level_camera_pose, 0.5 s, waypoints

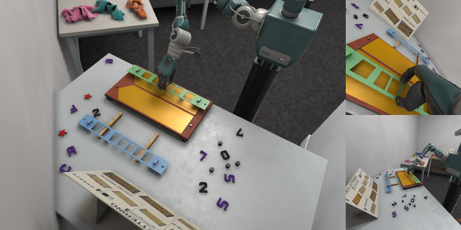R 27 844 826, -1 100 -1, -56 -1 -83, 43, tips 14 18 124, 23 74 125, 6 77 125, -10 43 56, -22 41 51. Base. Camera 886, 5 79 61, 100 -6 0
R507711456499600499444499417043t500500500i500500500m500500500r500500500l500500500 B500500500

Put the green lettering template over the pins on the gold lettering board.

R506713456499600499444499417029t503520495i499491498m499489497r500499501l501500501
